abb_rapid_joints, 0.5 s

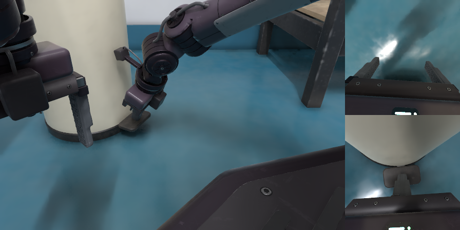R joints 34 23 -44 44 -23 -31 39, 637 -270 51, 47 -2 -88, 27 -95 16, 0. L joints 9 -4 -31 93 6 -103 25, 442 18 204, 0 0 -100, 0 -100 0, 110. Torso joints 141. Camera 174 70 402, 60 -61 -53, -71 -70 0
T_ROB_R: MoveAbsJ [34.0,23.1,-43.9,44.3,-23.4,-30.8,39.0], vmax, fine, tool0;
T_ROB_R: g_MoveTo 0.0;
T_ROB_L: MoveAbsJ [9.2,-3.7,-30.8,93.5,6.3,-103.4,24.9], vmax, fine, tool0;
T_ROB_L: g_MoveTo 110.0;
Set_torso [141.3];

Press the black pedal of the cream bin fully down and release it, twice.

T_ROB_R: MoveAbsJ [36.1,18.8,-45.2,34.0,-20.3,-25.7,36.0], vmax, fine, tool0;
T_ROB_L: MoveAbsJ [9.3,-3.8,-30.8,93.4,6.3,-103.5,24.9], vmax, fine, tool0;
Set_torso [140.1];
